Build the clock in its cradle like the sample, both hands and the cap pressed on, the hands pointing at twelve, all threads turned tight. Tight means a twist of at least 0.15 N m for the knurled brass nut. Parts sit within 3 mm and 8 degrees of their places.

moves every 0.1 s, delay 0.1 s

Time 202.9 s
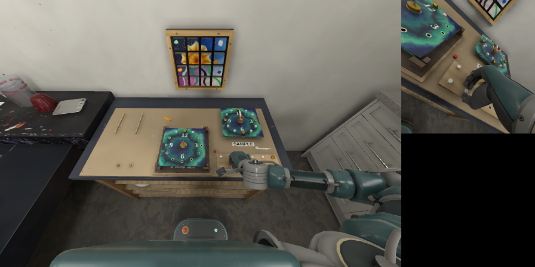C554 R535654313500600500500500600010t516537622i523562624m506561623r490540563l478539558e613581267 E500554

R499500499t499490503i501503502m500504503r500500502l500500502
Rt499487504i501505502m501506503r500500502l500499503
Rt499487503i501506502r500500502
Rt499497501i501503501m500502501r500500502
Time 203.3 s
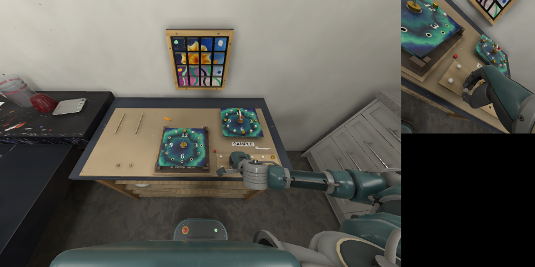C554 R535653313500600500500500600015t515532624i523561625m506562625r490540564l479539558e613581268 E500554

Rt500508500i501497501m500496501
R499500500m500496500
Rt500508499i500495500m500495500
Rt500502499i500494500m500494500
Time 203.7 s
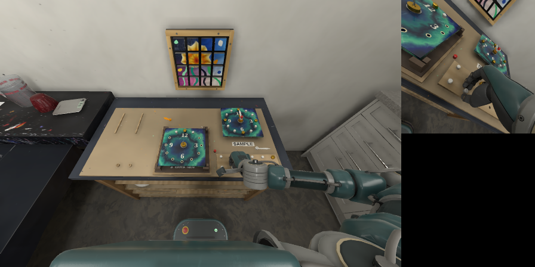C554 R535653313500600500500500600011t515533625i524559626m506560625r490540566l479539559e613580268 E500554

Ri500493499m500495500
Ri499493499m500499499
Rt501508498i499497498m500498498
Rt502515496i498496498m499495497r500500497l500501498
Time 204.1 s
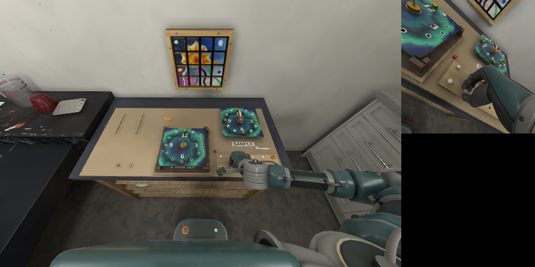C554 R535653314500600500500500600007t515533625i524554626m506556625r490540566l479539559e613580267 E500554

Rt502520494i498493497m499492497l501500497
Rt502517494i498492497r500500497l501501497
R500499499i498491497m500491496r500500497l501501497
R499496499i498491496r500500497
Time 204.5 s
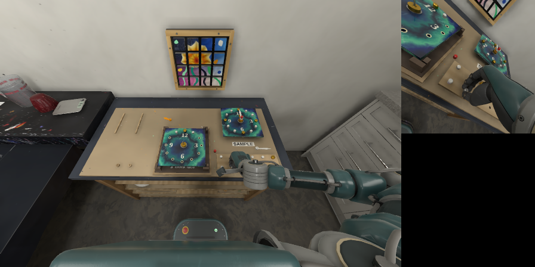C554 R535653313500600500500500600003t515538624i524555626m506556625r490540563l479539557e613580267 E500554

R499492499t500514495r500500497l500500498
R499488500t500510497i498494498m500493497r500500497l500500498
R495489503l500500498
R489491508r500501498l500501498
